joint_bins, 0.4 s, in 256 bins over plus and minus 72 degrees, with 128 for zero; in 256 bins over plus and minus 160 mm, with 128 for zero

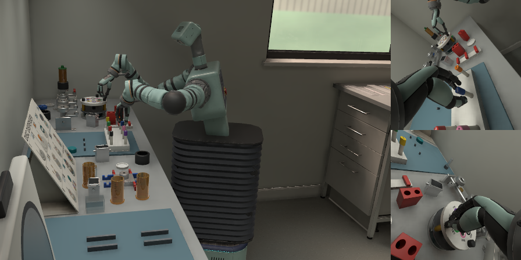R joints 67 21 -12 99 86 -127 50, 587 -65 119, 1 0 -100, 76 65 1, 0, tips 13 34 104, 18 43 104, 3 43 103. L joints 20 98 0 136 108 -58 24, 414 254 94, 0 0 -100, -71 71 0, 26, tips 13 -20 105, 20 -59 106, 5 -58 105. Torso joints 141. Base. Camera -25 2100 713, 6 -95 -32, -99 -8 6

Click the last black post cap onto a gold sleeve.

127 128 128 128 127 129 127 0 129 130 127 128 129 129 129 129 128 130 128 127 128 128 127 128 82 128 128 128 128 128 128 128 128 128 128 128 128 128
